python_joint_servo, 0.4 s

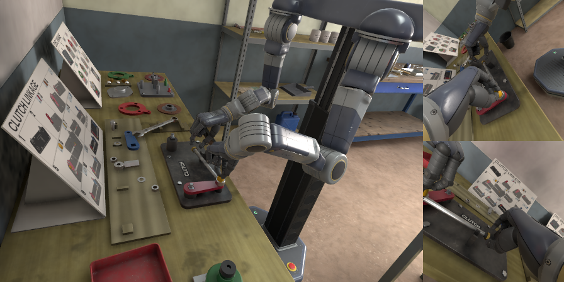R joints -19 -6 -22 104 -44 -49 49, 447 -1 58, 44 7 -90, 89 9 44, 14, tips 15 27 125, 15 67 125, 7 44 74, -10 40 66, -22 39 60. L joints 34 28 -27 87 54 -109 -81, 434 184 71, 1 -2 -100, 2 100 -2, 0, tips 15 -41 123, 24 -55 126, 6 -54 122, -10 -42 58, -21 -41 53. Torso joints 660. Base. Camera 743 694 527, -38 -77 -51, -92 36 15
right.servo_j([-0.340, -0.101, -0.388, 1.823, -0.766, -0.852, 0.850])
right.gripper.move(0.014)
right.move_thumb(0.015, 0.027, 0.125)
right.move_index(0.015, 0.067, 0.125)
right.move_middle(0.007, 0.044, 0.074)
right.move_ring(-0.010, 0.040, 0.066)
right.move_little(-0.022, 0.039, 0.060)
left.servo_j([0.589, 0.484, -0.478, 1.516, 0.946, -1.911, -1.405])
left.gripper.move(0.000)
left.move_thumb(0.015, -0.041, 0.123)
left.move_index(0.024, -0.055, 0.126)
left.move_middle(0.006, -0.054, 0.122)
left.move_ring(-0.010, -0.042, 0.058)
left.move_little(-0.021, -0.041, 0.053)
torso.move(0.660)
base.move(0.000, 0.000, 0.000)

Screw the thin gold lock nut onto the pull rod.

right.servo_j([-0.332, -0.089, -0.381, 1.765, -0.782, -0.809, 0.882])
right.move_middle(0.006, 0.044, 0.074)
right.move_little(-0.021, 0.039, 0.059)
left.servo_j([0.589, 0.478, -0.481, 1.496, 0.937, -1.899, -1.420])
left.move_thumb(0.016, -0.044, 0.122)
left.move_index(0.023, -0.051, 0.124)
left.move_middle(0.006, -0.056, 0.125)
left.move_ring(-0.011, -0.042, 0.057)
